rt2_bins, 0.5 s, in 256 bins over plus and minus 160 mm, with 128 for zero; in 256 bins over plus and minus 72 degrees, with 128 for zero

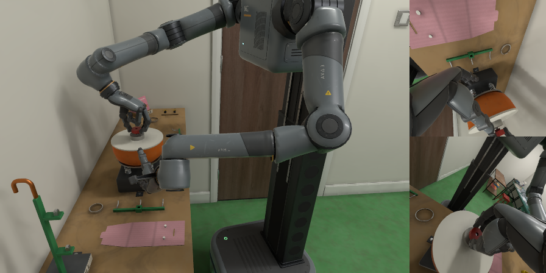R 528 -1 211, 0 0 -100, -97 25 0, 25, tips 18 25 123, 25 67 125, 6 66 124, -14 43 56. L 519 128 132, 31 -95 10, 2 11 99, 96, tips 17 13 122, 29 -106 123, 6 -107 125, -18 -107 121. Base. Camera 505 837 579, -22 -87 -44, -97 25 0

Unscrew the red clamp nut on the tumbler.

0 128 128 127 128 128 70 170 128 111 131 129 139 130 128 137 130 128 128 128 128 128 128 128 128 128 0 128 128 128 128 128 128 128 128 128 128 128 128 128 128 128
